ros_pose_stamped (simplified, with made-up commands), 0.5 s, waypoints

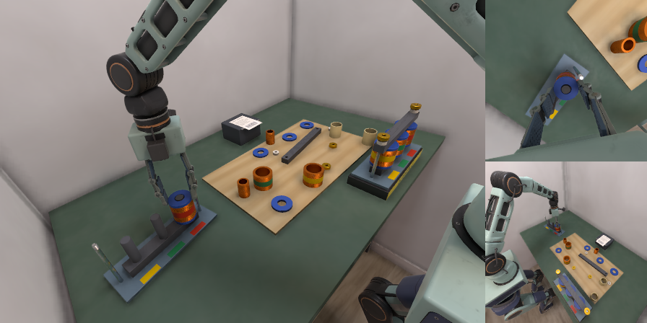R 558 243 913, 0 0 -100, -50 -86 0, 55. Base. Camera 130 384 1276, 64 -52 -57, -68 -73 -9
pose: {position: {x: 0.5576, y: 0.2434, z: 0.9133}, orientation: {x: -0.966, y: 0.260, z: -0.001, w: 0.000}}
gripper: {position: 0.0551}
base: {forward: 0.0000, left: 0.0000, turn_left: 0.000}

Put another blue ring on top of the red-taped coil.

pose: {position: {x: 0.5574, y: 0.2431, z: 0.9123}, orientation: {x: -0.966, y: 0.260, z: 0.000, w: -0.001}}
gripper: {position: 0.0674}
base: {forward: -0.0001, left: -0.0001, turn_left: 0.000}
